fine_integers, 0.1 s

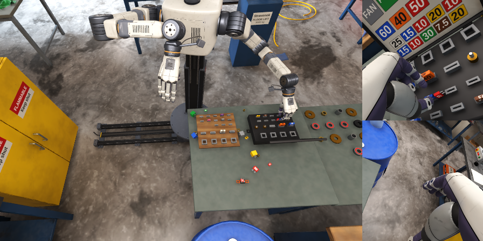R 520 19 1380, 0 0 -100, 100 0 0, 96, tips 15 -12 123, 21 106 124, 4 106 125, -13 107 122, -28 104 102. L 291 600 976, 5 2 -100, -93 -37 -6, 7, tips 15 -31 124, 16 -63 125, 6 -43 74, -10 -41 66, -21 -39 59. Base. Camera 1024 182 2019, -48 -14 -86, -22 98 -4
52040,1866,137978,-22221,-22203,-7,9600,1496,-1203,12307,2111,10564,12424,396,10632,12533,-1254,10667,12163,-2812,10436,10222,29058,60011,97561,-25671,17304,-497,732,1476,-3061,12443,1571,-6260,12509,628,-4325,7379,-1017,-4073,6576,-2130,-3943,5939,0,0,0

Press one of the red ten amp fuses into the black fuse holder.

52060,1875,137967,-22221,-22202,-4,9600,1492,-1200,12307,2112,10562,12425,393,10631,12533,-1256,10666,12164,-2813,10435,10224,29207,59456,96209,-25669,17386,-500,726,1485,-3003,12416,1505,-6336,12543,618,-4330,7340,-1022,-4080,6536,-2094,-3949,5949,0,-1,0
